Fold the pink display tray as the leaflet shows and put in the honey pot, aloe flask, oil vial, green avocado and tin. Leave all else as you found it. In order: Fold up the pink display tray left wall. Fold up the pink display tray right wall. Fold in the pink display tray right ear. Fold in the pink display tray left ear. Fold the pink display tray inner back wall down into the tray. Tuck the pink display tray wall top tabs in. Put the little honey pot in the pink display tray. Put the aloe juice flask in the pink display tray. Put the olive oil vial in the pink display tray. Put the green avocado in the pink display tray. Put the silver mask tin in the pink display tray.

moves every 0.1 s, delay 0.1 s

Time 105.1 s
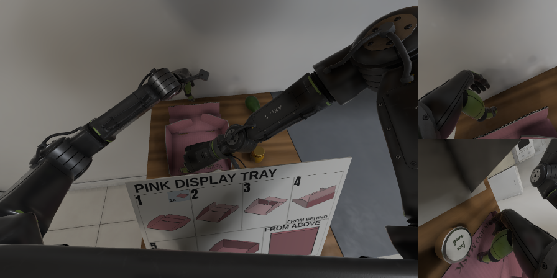C555 R495639317485592536407499464050t510503624i511593625m506543573r490540565l478539559e573537312 L490618382524594526511524404049t515485624i521421626m504421625r488421622l473418609e423595298 E502556

L502505478495501500500
L503503475492503500500
L503501475491503500500
L504499475491503500500e494496499
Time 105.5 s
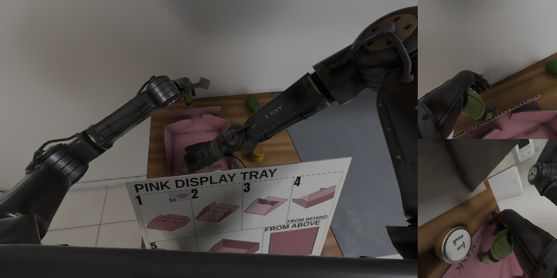C555 R495639317485592536407499464050t510503624i511593625m506543573r490540565l478539559e573537312 L491620373524595518509516402048t515484624i521421626m504421625r488421622l473418609e421596296 E502556

L503499476492502499500t499502500
L503499478493502499500
L503502481494502500500
L502505484495501500500t499504501
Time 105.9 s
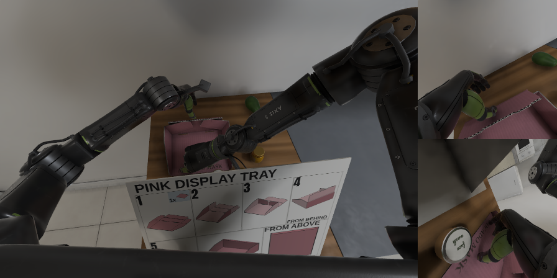C555 R495640317485592536407499464050t510503624i511593625m506543573r490540565l478539559e573538312 L492620362526597506506504400046t515482624i521421626m504421625r488421622l473418609e419596295 E502556

L501508487497501500500t499505501
L501511491t499507501
L501513495t499507500
L500516497
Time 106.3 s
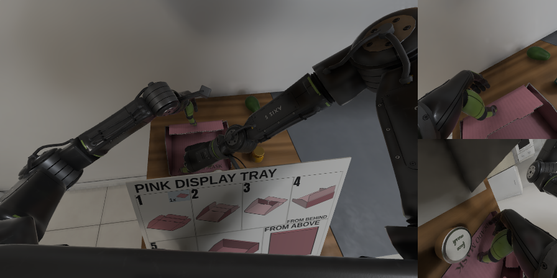C555 R495640318485592536407499464050t510503624i511593625m506543573r490540565l478539559e573538313 L493623358526597503505502400046t515482624i521421626m504421625r488421622l473418609e418597294 E502556

L500517496t499508500
L501518493
L501516493t498510501
L501516495t498513501
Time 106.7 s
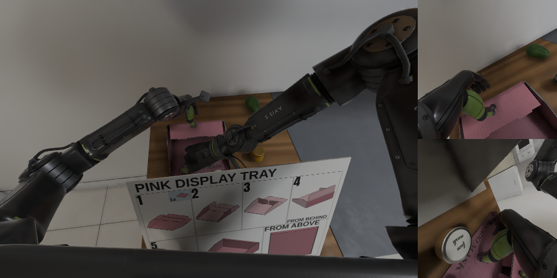C555 R495640318485592536407499464051t510503624i511593625m506543573r490540565l478539559e574538313 L493625357526596503505502400042t516478623i521421626m504421625r488421622l473418609e418599293 E502556

Lt498516502
Lt498518502
R503511502 Lt497520502
L500511500t497521501
L500503504t497522501
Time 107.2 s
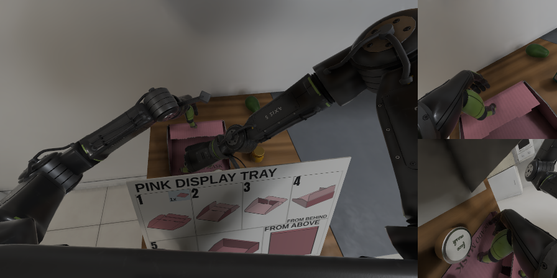C555 R495640318485592536407499464051t510503624i511593625m506543573r490540565l478539559e574538313 L493625357526596503505502400042t516478624i521421626m504421625r488421622l473418609e418599292 E502556

L500494510t497522500
L499484517t497512499
L498484522t498503500
L497492526t499498500e505489512
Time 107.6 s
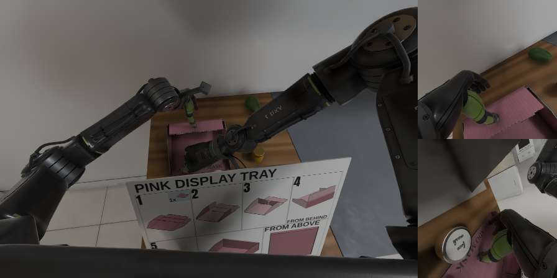C555 R495640318485592536407499464050t510503624i511594625m506543573r490540565l478539559e573538312 L493621361525597502505501400064t514500624i521421626m504421625r488421622l473418609e419597295 E502556

L498498515t499494501
L500501491t500491500
L502503478t500491500
L502506479t501493500
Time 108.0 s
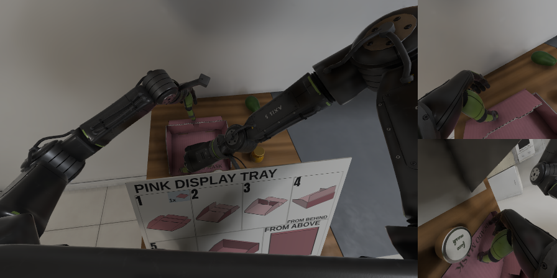C555 R495639317485592536407499464050t510503624i511594625m506543573r490540565l478539559e573537312 L492620362526597503505501400054t514490625i521421626m504421625r488421622l473418609e419595296 E502556

L502509485t501495500
L501512491
L501514494t501499500
L501515496
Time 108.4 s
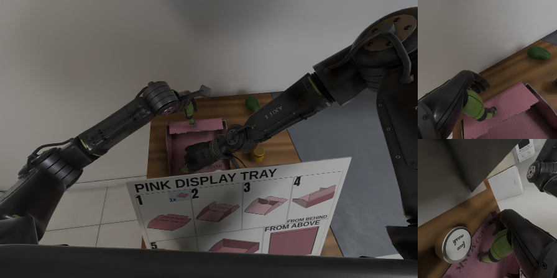C555 R495639318485592536407499464050t510503624i511594625m506543573r490540565l478539559e574538313 L493623358526597503505502400048t514484624i521421626m504421625r488421622l473418609e418597294 E502556

L501515496t501500500
L501514494
L501510495t502500500
L501506497
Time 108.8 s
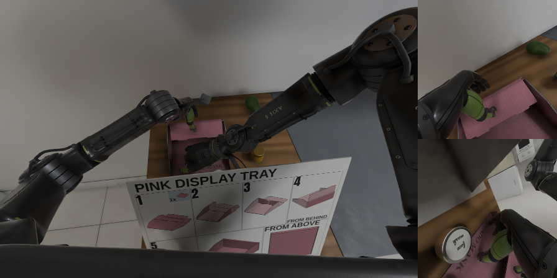C555 R495639318485592536407499464050t510503624i511594625m506543573r490540565l478539559e574538313 L493628356526597503505501400049t515485624i521421626m504421625r488421622l473418609e418599291 E502556

hold
hold
L500507498t500495500i500505500m500505500r499505500l500506500
L500512496
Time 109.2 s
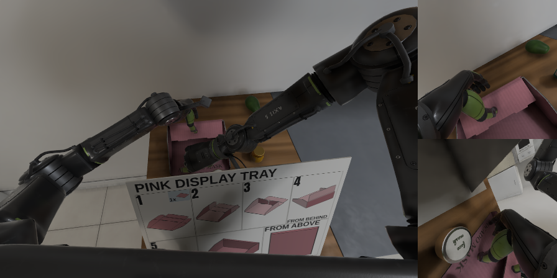C555 R495639318485592536407499464050t510503624i511594625m506543573r490540565l478539559e573538313 L493629355526597503505501400047t516484624i521422626m504422625r488422622l473420609e418600291 E502556

L500515499i500505500m500505500r500505500l500505500
L500515504t499501500i500506500m500505500r500505500l500505500
L499515506i500506500m500505500r500506500l500505500
L499515505i500506500m500505500r500506500l500505500
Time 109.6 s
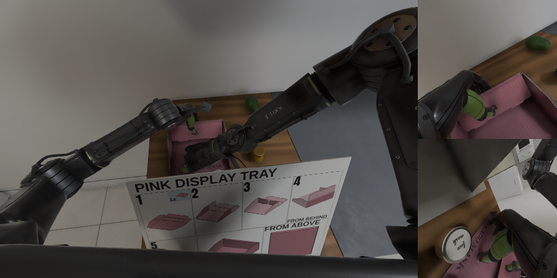C555 R495639318485592536407499464050t510503624i511594625m506543573r490540565l478539559e574538313 L493634356526597503505501400040t516484624i521430626m504429625r487429622l473427609e418601290 E502556

L499515504t499500500i500506500m500505500r500506500l500505500
L499512503i500506500m500505500r500506500l500505500
L499509502i500506500m500505500r500506500l500505500
L499506501i500506500m500505500r500506500l500505500
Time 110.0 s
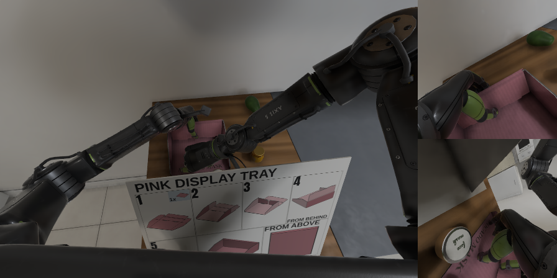C555 R495639318485592536407499464050t510503624i511594625m506543573r490540565l478539559e573538313 L493638356526597502505501400036t517488624i521438626m504435625r487437622l472434609e418603289 E502556

L499503501502499500500t498497500i500506500m500505500r500506500l500505500
L499501501504498500500i500506500m500505500r500506500l500505500e498500498
L499501501505498501500i500506500m500505500r500506500l500505500
L499500502505498501500m500506500r500506500l500505500
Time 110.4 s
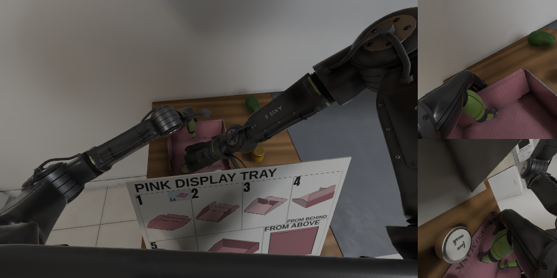C555 R495640318485592536407499464050t510503624i511594625m506543573r490540565l478539559e573538313 L493639356525596507507506400031t516488624i521444626m504442626r487444622l472440609e418603288 E502556

L499501501505499500500i500501499m500506500l500505500
L499501501505499500500m500506500r500503499l500505500
Lt499487499i500507498m500501499l500507500
L500501501t500476496i499512496m500502497r501503499
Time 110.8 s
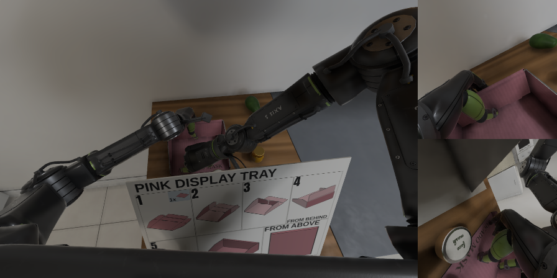C555 R495640318485592536407499464050t510503624i511594625m506543573r490540565l478539559e573538313 L493638357525596513508511401026t516487624i521446625m504447626r487448622l472447609e417604286 E502556

Lt501466492i498517493m500505495r501504498
L500501501499500500500t502466491i498517492m500507496r501505498l502502499
L499501503495501500500t502466491i500519492m501508497l502503499
L499501504490502500500i500520492
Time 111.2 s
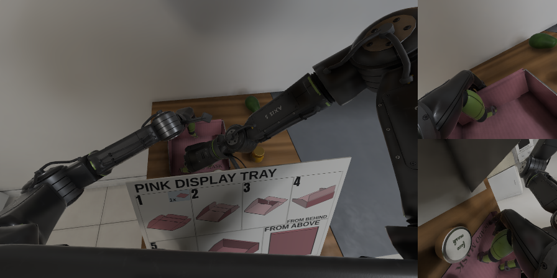C555 R495640318485592536407499464050t510503624i511594625m506543573r490540565l478539559e573538313 L493639357525596509507508401020t517483624i522448625m504448624r488449621l472449609e418603287 E502556

L500501505487503499500t501466491i497519492l501502499
L500501505487504499500l500501500
L500500504488504499500m500504498r500502499
L500500504489504499500
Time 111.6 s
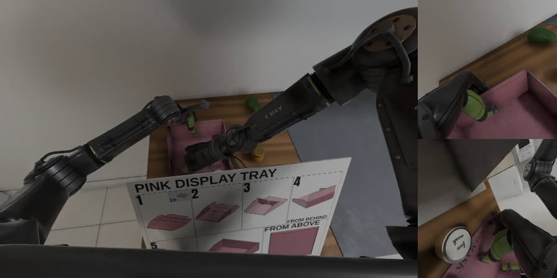C555 R495640318485592536407499464050t510503624i511594625m506543573r490540565l478539559e573538313 L493639358526596490502489401018t517484625i521450625m505450624r488451621l472451609e420600292 E502556

L500499505490503500500
L500498505491503500500
hold
L500497503498501500500t501464490i498515493m500502500l501501500
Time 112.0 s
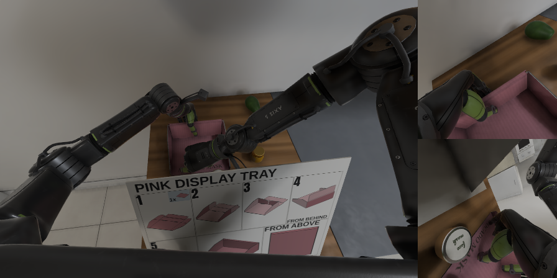C555 R495640318485592536407499464050t510503624i511594625m506543573r490540565l478539559e573538312 L493639358526594478499477403018t517484625i521451625m505451623r488452620l472451609e422598296 E502556

L500497503499500500500
hold
L500497502501500500500t500472494i497512495
L500497500507498500500t500490499i499504499m500501500
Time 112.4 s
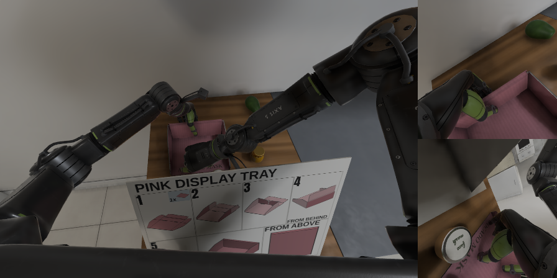C555 R495640318485592536407499464050t510503624i511594625m506543573r490540565l478539559e574538312 L492639358526594477499477403018t517484625i523451625m505451624r488452620l473452609e422597296 E502556

L500497497512497500500t500501500i500499500m500499500r500499500l500498500
L501498494514497501500t500503499i500496500m500497499r500496500l499496500
L501500493513497501500t500505499m500494500l500495500
L501503495509497500500t499503499i501480499m500484500r499481501l499478501
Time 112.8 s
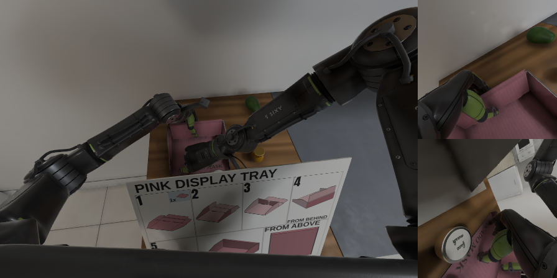C555 R495640318485592536407499464050t510503624i511594625m506543573r490540565l478539559e573538312 L493638357525597497504496400029t518490624i523446626m504446624r488448620l473449609e419601290 E502556

L501504498506498500500t497498500i499481499m500485500r500482501l499481501
L500503500t497493500i498484498m500486500r501488500l500489500
Lt497491500i498496500m500494501r501494500l501494499e498499500
Lt497490500i499501501r500497500
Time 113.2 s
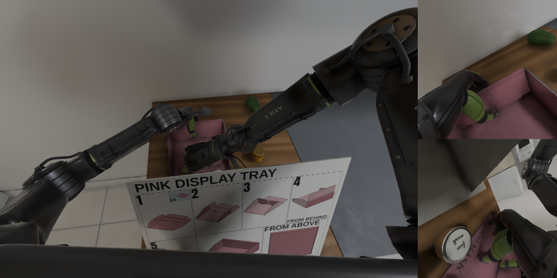C555 R495640318485592536407499464050t510503624i511594625m506543573r490540565l478539559e573538313 L493639357526597503505501400045t516488624i521427624m504430625r488431621l472431610e418602289 E502556

Lt498491500m500504501r499504501l500506500
L499501501t499495500i500504500r500504500l500505500
Li500506500m500505500r500505500l500505500
Li500506500m500506500r500505500l500506500
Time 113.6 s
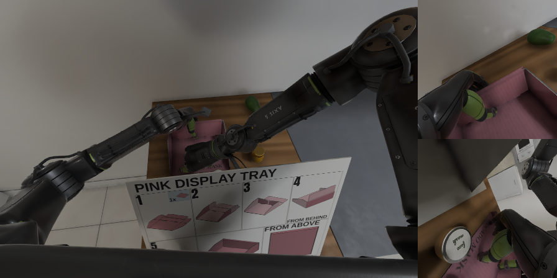C555 R495640318485592536407499464050t510503624i511594625m506543573r490540565l478539559e573538313 L493639356526597502505501400038t516485624i521432625m504434626r488434621l472434609e418602289 E502556

Lt499497500i500505500m500506500
Li500506500m500506500r500505500l500506500
Li500506500m500506500r500505500l501506500
Li500506500m500506500r500505500l501506500
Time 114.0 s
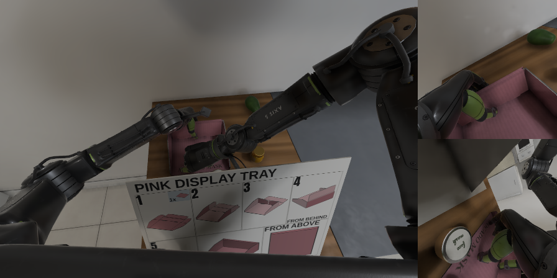C555 R495640318485592536407499464050t510503624i511594625m506543573r490540565l478539559e573538313 L493639356526597502505501400031t516486625i521438626m504440626r487440622l472441610e418602289 E502556

Li500506500m500506500r500505500l500505500
Li500506500m500506500r500505500
Li500506500m500501499r500505500
Lt499487499i500504498m500503498r500506500l500503499
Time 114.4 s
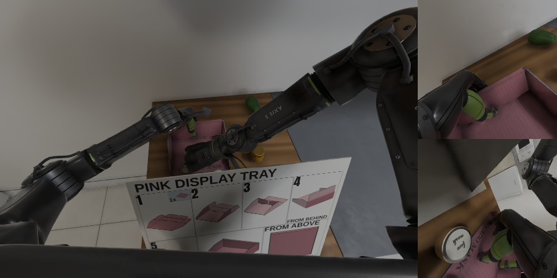C555 R495640318485592536407499464050t510503624i511594625m506543573r490540565l478539559e573538312 L493639357526597503505501400026t516486625i521445626m504446627r487446622l472447610e418602289 E502556

Lt500475496i499508496m500505497
Lt501465491i499513493m500508496r501505498
Lt502465490i499515493m500509496r501506497
Lt502464489i499517493m501511495l501501500
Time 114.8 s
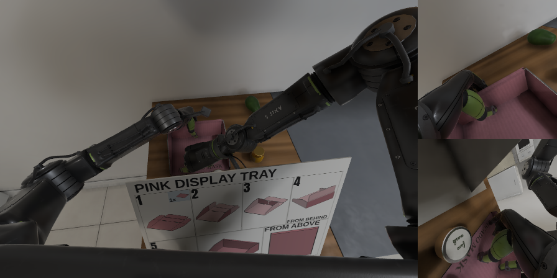C555 R495640318485592536407499464050t510503624i511594625m506543573r490540565l478539559e573538312 L493639357525597503505501400021t516482625i521446625m504447625r487448622l472449609e418602289 E502556

hold
L500501502
L501500504t500464489m500509496l500502500
L501500506498501500500
